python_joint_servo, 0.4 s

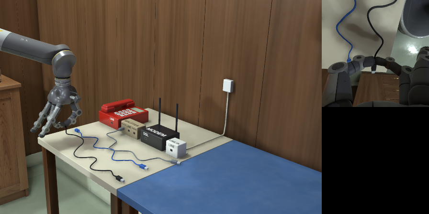R joints -70 73 -74 106 -77 -85 -3, 560 183 850, -1 3 -100, -100 7 1, 0, tips 0 -13 158, 30 115 165, 0 8 161, -30 115 165. Torso joints 763. Base. Camera -274 -1014 1409, 73 61 -31, 65 -76 3
arm.servo_j([-1.216, 1.276, -1.289, 1.849, -1.337, -1.490, -0.057])
arm.gripper.move(0.000)
arm.move_thumb(0.000, -0.013, 0.158)
arm.move_index(0.030, 0.115, 0.165)
arm.move_middle(0.000, 0.008, 0.161)
arm.move_ring(-0.030, 0.115, 0.165)
torso.move(0.763)
base.move(0.000, 0.000, 0.000)

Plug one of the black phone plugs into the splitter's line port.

arm.servo_j([-1.255, 1.257, -1.322, 1.996, -1.196, -1.328, -0.083])
arm.move_thumb(0.000, -0.010, 0.156)
arm.move_index(0.030, 0.120, 0.162)
arm.move_middle(0.000, 0.003, 0.157)
arm.move_ring(-0.030, 0.119, 0.162)
torso.move(0.762)
